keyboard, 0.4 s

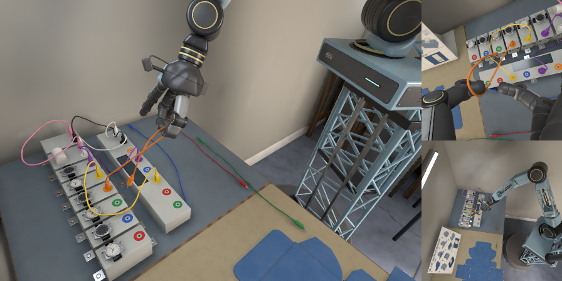R -83 366 492, -30 86 -42, -39 29 87, 21, tips 0 -23 158, 30 124 157, 0 21 160, -30 125 157. Base. Camera 612, 6 61 79, 100 -9 0

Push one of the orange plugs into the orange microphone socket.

> d71 f14 w7 i10 q2 l19 x1
